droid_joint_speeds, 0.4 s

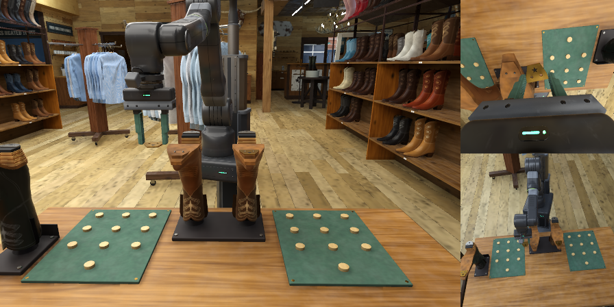R joints -11 39 63 0 78 -5, 634 41 1036, 0 0 -100, 28 -96 0, 46. Torso joints 436. Base. Camera 1266 435 1209, -92 -29 -28, -30 95 -1

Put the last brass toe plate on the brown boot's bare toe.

[-0.09, -0.04, 0.03, 0.00, 0.00, 0.15, 0.67, 0.000, 0.000, 0.000, 0.000]
